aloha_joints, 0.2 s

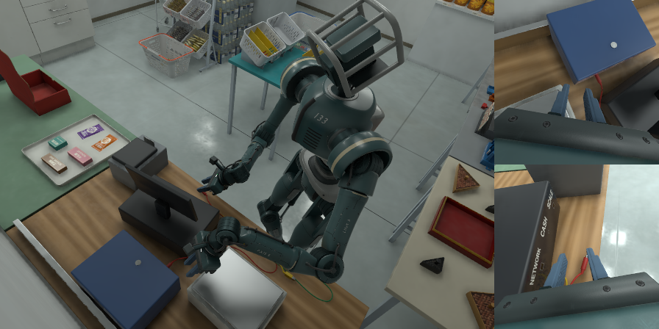R joints 19 3 -51 96 -29 -98 77, 466 -82 64, 59 -40 -70, -56 -83 0, 37. L joints 36 40 -29 96 37 -81 27, 578 297 162, 53 0 -85, 0 -100 0, 27. Torso joints 466. Base. Camera 614 706 1080, -26 -63 -74, -95 28 10
[0.625, 0.690, -0.510, 1.681, 0.644, -1.407, 0.466, 0.25, 0.328, 0.057, -0.883, 1.671, -0.504, -1.716, 1.348, 0.34, 0.466, 0.000, 0.000, 0.000]

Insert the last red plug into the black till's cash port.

[0.625, 0.691, -0.510, 1.681, 0.644, -1.406, 0.466, 0.25, 0.321, 0.046, -0.893, 1.662, -0.523, -1.722, 1.367, 0.34, 0.466, 0.000, 0.000, 0.000]
